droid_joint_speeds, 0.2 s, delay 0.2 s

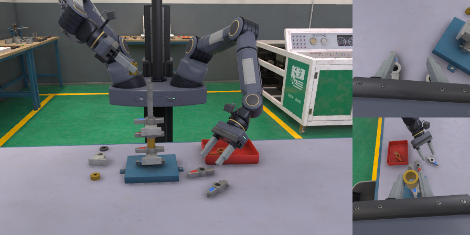R joints 7 40 14 69 22 71 86, 573 -79 368, -1 76 -65, 100 1 0, 26. L joints 15 66 -1 67 50 40 65, 670 166 98, 40 -65 -65, -85 -53 1, 62. Torso joints 498. Base. Camera 1557 -2 548, -94 6 -33, 6 100 0

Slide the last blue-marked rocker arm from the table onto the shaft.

[-0.10, 0.05, 0.00, -0.02, -0.03, -0.06, 0.03, 1.00, 0.01, 0.11, -0.04, -0.17, 0.02, -0.01, 0.11, 0.43, 0.000, 0.000, 0.000, 0.00]
